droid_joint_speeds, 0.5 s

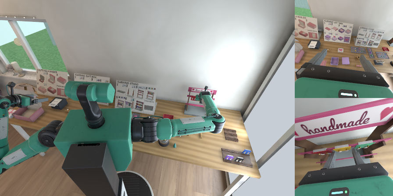R joints 48 80 -60 72 -99 38 9, 620 -758 160, 60 -17 -78, -27 -96 1, 53. L joints -18 59 80 138 -77 93 7, 337 452 488, 80 -29 -53, -34 -94 0, 110. Torso joints 678. Base. Camera -413 -236 1096, 76 -2 -65, -3 -100 -2

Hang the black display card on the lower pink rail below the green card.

[-0.14, 0.42, -0.05, 0.48, 0.04, -0.14, 0.23, 0.46, 0.00, 0.00, 0.00, 0.00, 0.00, 0.00, 0.00, 0.00, 0.000, 0.000, 0.000, 0.000]
